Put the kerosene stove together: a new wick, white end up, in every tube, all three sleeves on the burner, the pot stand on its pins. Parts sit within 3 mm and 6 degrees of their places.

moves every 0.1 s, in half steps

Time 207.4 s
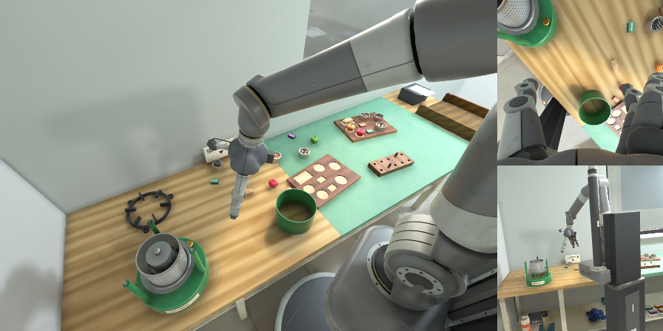C546 R496629354484599502517500599152t500409676i530620661m500590678r470620661e579515301

R600518536497500483500i500504496r500504496
R600526531497502483500
R599532526497502483500
R593544519498500486500
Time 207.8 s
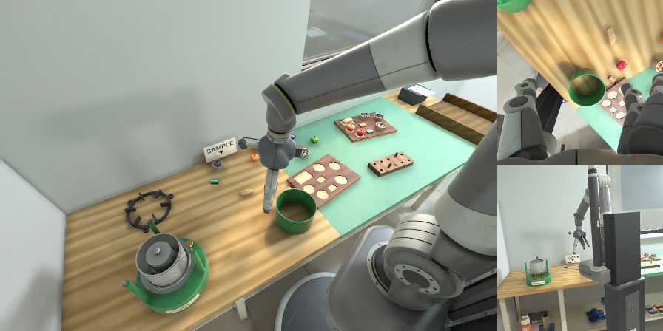C546 R519634361495600500518501598152t500409676i530624658m500590678r470624658e582515300

R588556516501500489500
R578570514501500494500
R564580509
R547584505
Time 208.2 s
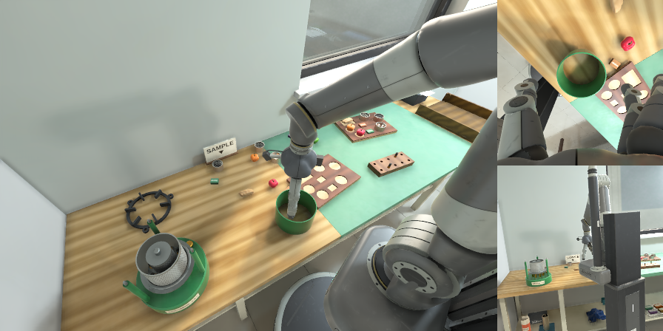C546 R536649364499600500518500598152t500409676i530624657m500590678r470624657e580515303

R528580502
R513558500
R504534500
R500514500
